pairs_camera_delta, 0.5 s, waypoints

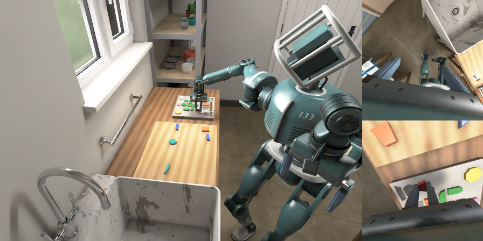R 119 -75 1493, 3 81 59, -98 -9 17, 20. L 297 157 518, 3 81 58, -51 -49 71, 110. Base. Camera 887, -3 -81 -58

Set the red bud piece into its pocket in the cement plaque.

R: position x=+13 y=-8 z=+24 rotation rx=+0.1 ry=-1.5 rz=-1.2 grip=-20 | L: position x=+0 y=+0 z=+0 | base forward=+0 left=+0 turn_left=+0.0
